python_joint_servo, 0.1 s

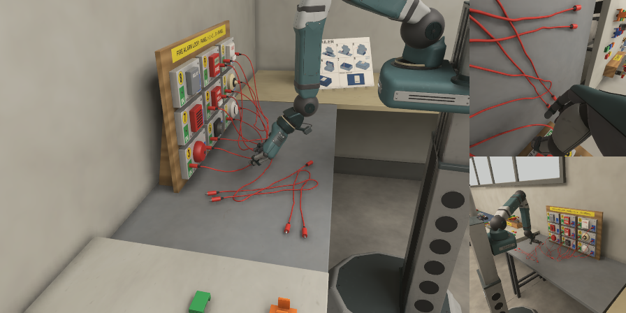R joints -29 57 123 -47 -89, 508 214 901, 79 -25 -57, 0 91 -40, 23, tips 15 20 124, 15 74 125, 7 44 74. Torso joints 796. Base. Camera 155 1236 1442, 34 -83 -45, -93 -36 -4
arm.servo_j([-0.513, 0.999, 2.154, -0.813, -1.547])
arm.gripper.move(0.023)
arm.move_thumb(0.015, 0.020, 0.124)
arm.move_index(0.015, 0.074, 0.125)
arm.move_middle(0.007, 0.044, 0.074)
torso.move(0.796)
base.move(0.000, 0.000, 0.000)

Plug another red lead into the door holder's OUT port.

arm.servo_j([-0.591, 1.037, 2.081, -0.838, -1.365])
arm.gripper.move(0.025)
arm.move_index(0.015, 0.075, 0.125)
arm.move_middle(0.007, 0.044, 0.075)
